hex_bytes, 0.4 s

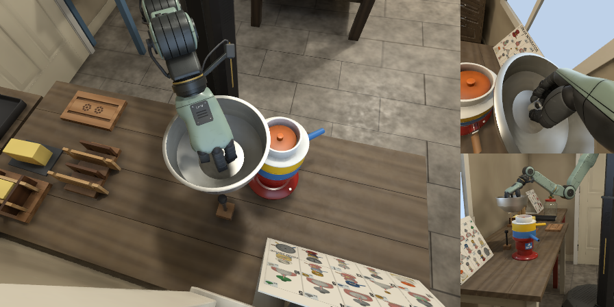R -56 542 285, 0 100 -2, 35 -2 -94, 15, tips 19 37 148, 31 71 149, 8 72 150, -13 52 68. Base. Camera 847, -6 88 46, 100 6 0

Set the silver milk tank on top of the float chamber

C677B16F280780C6ACFEC800800800800800800800800800800800800800800800
